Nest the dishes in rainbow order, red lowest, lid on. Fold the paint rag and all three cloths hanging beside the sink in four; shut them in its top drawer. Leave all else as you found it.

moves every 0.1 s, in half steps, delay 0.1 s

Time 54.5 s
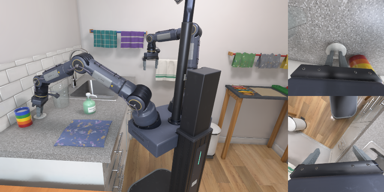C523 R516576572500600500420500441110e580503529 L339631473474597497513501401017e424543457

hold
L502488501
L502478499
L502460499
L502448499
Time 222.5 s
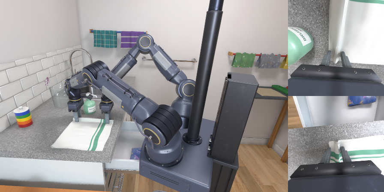C523 R449634464499600500495500400029e503520482 L403634466500600501496501400028e452545412

hold
hold
R502506499498500499495 L502504499501500498497
hold
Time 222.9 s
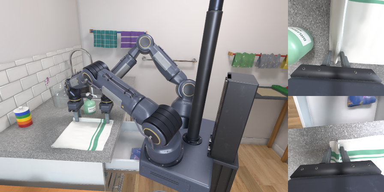C523 R449634464500600500495500400025e502520482 L403634466500600501495501400025e452545413

hold
hold
R503506497500500500497 L503504497498500499495
hold
hold
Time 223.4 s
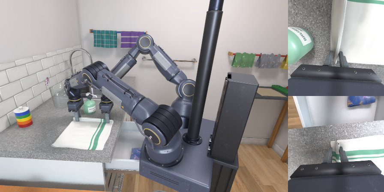C523 R449634464500600500495500400022e502520482 L403634466501600501496501400020e452545412

hold
R502506499498498499495 L503504497500500500496
hold
R502506499500500500500
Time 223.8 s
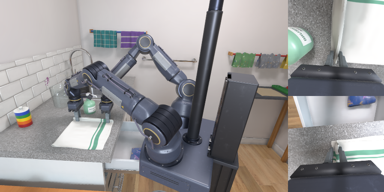C523 R449634464500600500496500400017e502520482 L403634466500600501496501400017e452545412

hold
R503506497500500500496 L501504496498500499496
hold
hold
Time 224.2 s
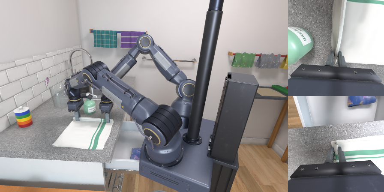C523 R449634464500600500496500400013e502520482 L403634466500600501496501400013e452545413

hold
R502506499498500499496 L503504497500500500497
L503504497500500500506
hold
hold
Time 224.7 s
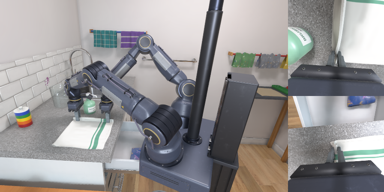C523 R449634463500600500496500400009e502520482 L403634466500600501496501400009e452545412

R502506499500500500497 L503504497498500499505
hold
L502504499500500500505
hold
hold
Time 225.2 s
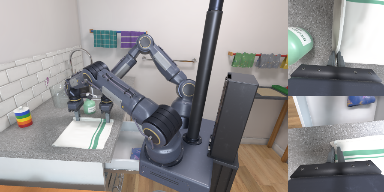C523 R449634463500600500496500400008e502520482 L403634466500600501496501400007e452545413

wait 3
R502496499502500501500 L501496496502500501500
R504486495506500500500 L502486494504500499500
R503470490511500499500 L501470488509500498505
R502458484513500499500 L502456484513500499500
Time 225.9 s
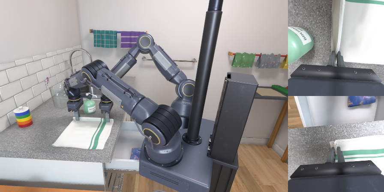C523 R449632463500600503496503400008e503519481 L402632465501600503496503400006e452544411

R501454475515500500500 L503452476516500501500
R501454467517500499500 L501454469517500499500
R499458460517500499500 L499458460515500498500
R500464456515500500500 L500462456515500498500
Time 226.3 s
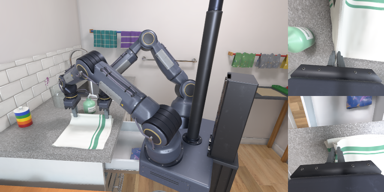C523 R449622457501599514496514401008e505515472 L402622460501599514496514401006e452534401

R500472454513500499500 L499470454515500500500
R500476450515500500500 L498474449515500500500
R500482448515500500500 L500480448513500499500
R499486446513500499500 L499486444513500499500
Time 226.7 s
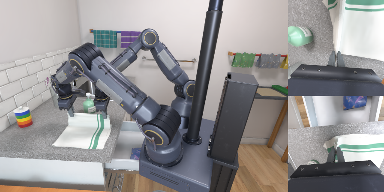C523 R448616447501597524496524403008e505513462 L402616450501597525496525403006e452526388

R499492444513500498500 L501492446513500498500
R499498444515500498500 L499498446515500498500
R501504446515500500500 L498504448515500500500
R501510446513500499500 L499510446515500500500
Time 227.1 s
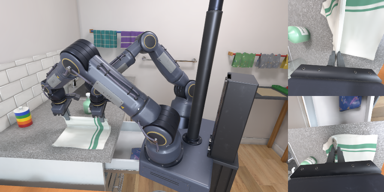C523 R448615435502594534496535406007e503515450 L401615438502594535496535406006e452522375

R502516451513500499500 L502516451515500498500
R501524452515500500500 L501522452515500498500
R500530456515500500500 L500530456515500500500
R500536463515500500500 L500536463513500499500
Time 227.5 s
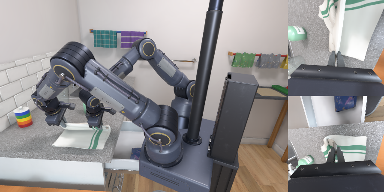C523 R448619426502590543496543410007e501522437 L401619428503590544496544410006e452523362

R501542473510500501500 L501542473508500500500
R503542482 L501542482506500500500
R503534490502500501500 L503534490
R502524494 L504522495
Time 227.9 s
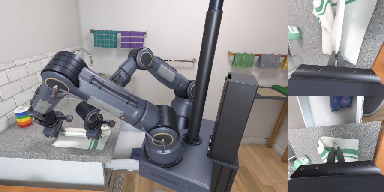C523 R447628419502587550496550413007e498530428 L400628421503586551496551414006e449528355

L502510499
hold
hold
hold
hold
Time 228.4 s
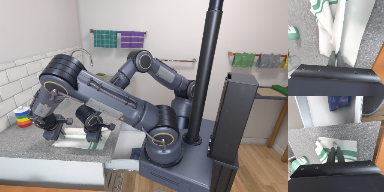C523 R447630418502587550496550414007e497533426 L400631421503586551497551414006e447530354

hold
R503500503 L503498503
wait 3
R504496495500500500508 L501496496499500502510
R503494488500500500522 L501492490499500502523
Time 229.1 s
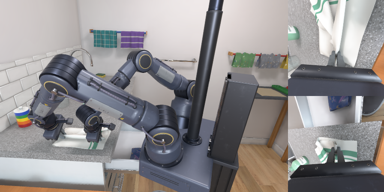C523 R447631419502587550496550413007e497533427 L401631421503586550497551414006e448530355

R502492484 L502492484
R501494482500500500524 L503492482500500500525
R502496478 L502496478
R502500471 L500498471500500500516
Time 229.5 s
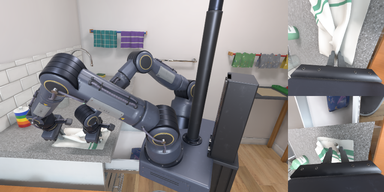C523 R447629415502587550496550414031e497533425 L400629418502586550496550414016e449529353

R501500467 L500500465
R500500465 L500500463
R501498467 L501498467
R501494469500500500505 L501494469500500500504
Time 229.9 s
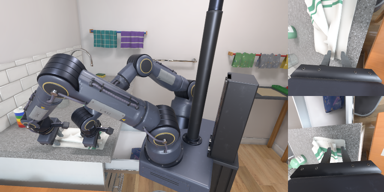C523 R447630408502587550496550414031e497537421 L400630411502586550496550414032e450529349

R501484469 L502482471
R502472471500500500508 L502472471500500500503
R503462474 L501462473e518486480
R502460478 L500460477
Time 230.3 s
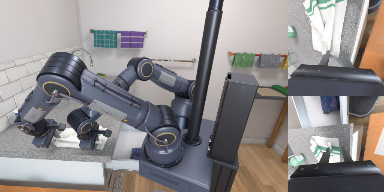C523 R447626402503586550496550414039e498539418 L400627404502586551496551414039e453527345

R501466482 L501466482
R501476490 L503476488
R503488497 L502486494
L502494501
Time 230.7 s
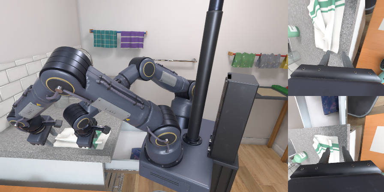C523 R447620398503586550496550414039e499538416 L400620400502586550496551414039e456524342

hold
hold
R502498509496500501500 L502500507496500501500
R503500518491500502495 L502500515492500500495
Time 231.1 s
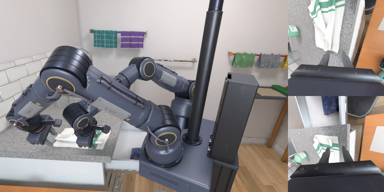C523 R447619397503586550496550414039e499538416 L400619400502586550496551414039e456524342

R504500528483500501500e493464548 L502498530485500500500
R506502537479498502500 L504500538479500502500
R507500550472500503500 L504502551472500503500
R509502555468500501500 L502502559470500502500
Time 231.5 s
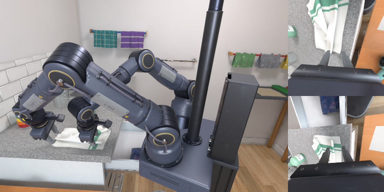C523 R447620403501591540496540409039e499530425 L399620405502591541496541409038e455522350

R508500559466500501495 L501500563468500503495
R506502558466500501500 L501500563466500503500
R507504554468500501495 L502502559468500501495
R508510546472500503500 L502508551472500503500
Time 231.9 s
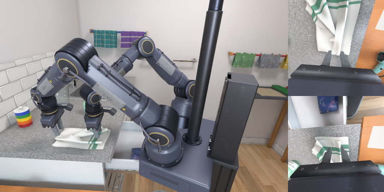C523 R448620413501598521496521402029e500520445 L399620417501597522496522403029e453521369

R505518535477500502495 L504516538477500502495
R503524526481500501500 L504522530481500501500
R503524520487500501495 L504524522487500501495
R503522511494500500500 L504522514491500502500
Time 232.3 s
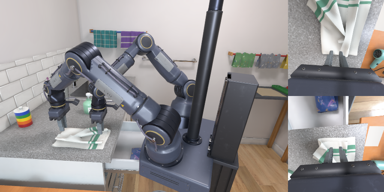C523 R448624422500600501496501400019e500518460 L399623427501600503496503400019e452525384

R503520505 L504520507
R503520503498500499500 L503520503
R501520502 L502518501
R502520501 L502520501
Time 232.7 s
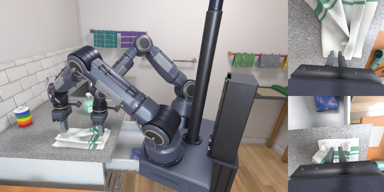C523 R448629425500600496496496400014e498520462 L399629429500600497496497400014e451528388

R502518501 L502518501
R502516501 L502516501500500500497
R502510501
R502502501500500500497
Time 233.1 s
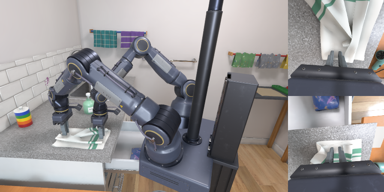C523 R448633425500600496496496400014e496523461 L399633429500600497496497400014e449530389

L502500499500500500496
hold
R502502501500500500496 L502500501500500500503
hold
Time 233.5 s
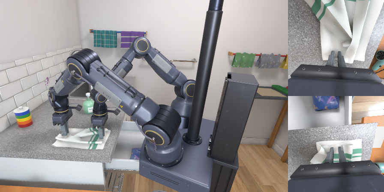C523 R448633425500600496496496400014e496523461 L399633429500600497496497400010e449530389

R502502499499500502503
hold
hold
hold
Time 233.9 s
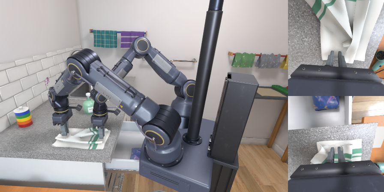C523 R448633425500600496496496400011e496523461 L399633429500600497496497400013e449530389

hold
hold
R504504501500500500505 L502500501500500500506
R504504501500500500510 L502502499500500500512
R502504501 L503502497
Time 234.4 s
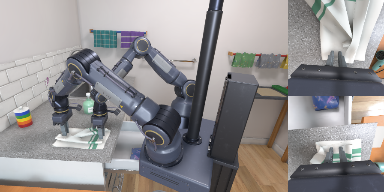C523 R448633424500600496496496400018e496523461 L399633429501600497496497400013e449530389

R502504499500500500506 L502502494498500501515
R504504495 L502502494
R504504495500500500506 L502502494500500500506
R504504493 L502502492
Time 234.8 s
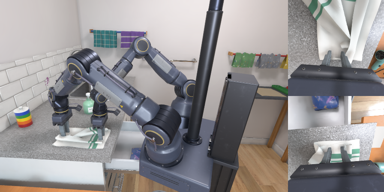C523 R448633424499600496496496400029e496523460 L399633429500600497496497400031e449530389

R504504495500502500505 L502502492500500500506
R502504492 L503502490
R502504492498500499505 L502502492498500499506
R502502492 L502502492
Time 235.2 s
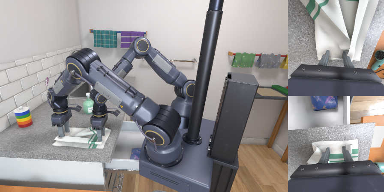C523 R448633423499600497495497400040e496523459 L399633427500600498496498400042e449530388

R504502493498500499506 L502502492500500500506
R504504493 L503502490
R504504493500500500505 L502502492498500499506
R502502492 L502500492
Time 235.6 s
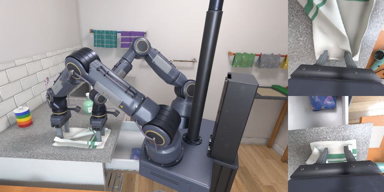C523 R448633421500600497495497400052e496523459 L399633426500600498496498400055e449529387

R502502492498500499505 L504502493498500499506
R502502492 L503502490
R504502495498500501506 L502502492500500500506
R504502493 L503502490
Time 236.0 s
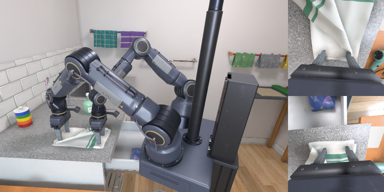C523 R448633420500600497495497400062e495523458 L399633424500600497496498400067e449529386

R504504495500500500505 L505502491498500501506
R502504492 L503500490
R502502492498500499505 L502500492498500499506
R502502492 L502502492
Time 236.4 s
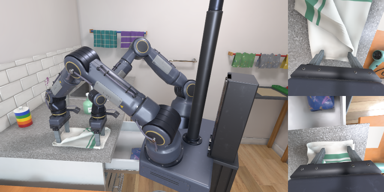C523 R448633419500600497496497400073e495523456 L399633423500600498496498400079e450528385

R504502495498500499506 L502502494498500499505
R504502493 L502500492
R504504493498500501505 L502502492498500499506
R502502492 L502502492
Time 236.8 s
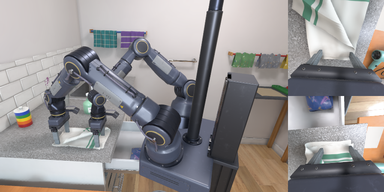C523 R448633417500600497496497400084e495524456 L399633421501600497496497400090e449528384

R502502492498500499505 L502502492499500502506
R502504492 L503502490
R504504493498500499506 L502502492498500499506
R504502493 L502500492
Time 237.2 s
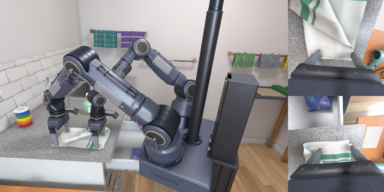C523 R448633416500600497496497400094e495524455 L399633420500600498496498400102e450527383

R504502495 L502500492
R502502492 L503500490
R503502490 L502500492
L504500495
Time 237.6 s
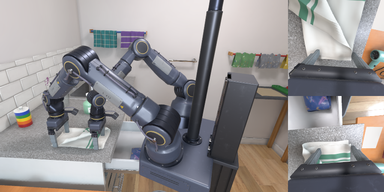C523 R448633415500600497496497400100e495524454 L399633418501600498496498400108e450527382

hold
hold
hold
R504494499
R504484499498500501497
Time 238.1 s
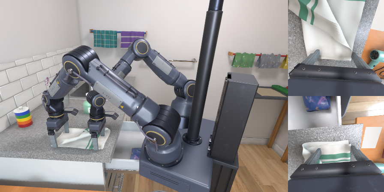C523 R448633414500600497496497400100e495524454 L399633418501600498496498400108e450527382

R502470501 L502500499
R501458504500498500495
R497454518502492501495
R494458536502486501495
